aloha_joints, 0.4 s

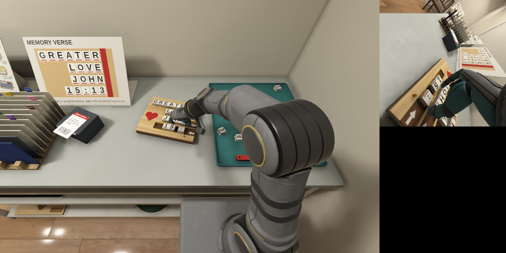R joints -25 13 -10 118 60 32 -112, 454 195 75, 24 -6 -97, 24 97 0, 32, tips 13 8 104, 13 70 105, 6 36 59. Torso joints 449. Base. Head 0 53. Camera 14 159 634, 61 0 -79, 0 -100 0
[-0.443, 0.235, -0.168, 2.051, 1.044, 0.554, -1.956, 0.40, 0.013, 0.008, 0.104, 0.013, 0.070, 0.105, 0.006, 0.036, 0.059, 0.449, 0.000, 0.000, 0.000, -0.001, 0.919]

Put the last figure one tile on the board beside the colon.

[-0.446, 0.229, -0.171, 2.048, 1.029, 0.560, -1.939, 0.41, 0.013, 0.007, 0.104, 0.013, 0.070, 0.105, 0.006, 0.036, 0.062, 0.449, 0.000, 0.000, 0.000, -0.001, 0.919]
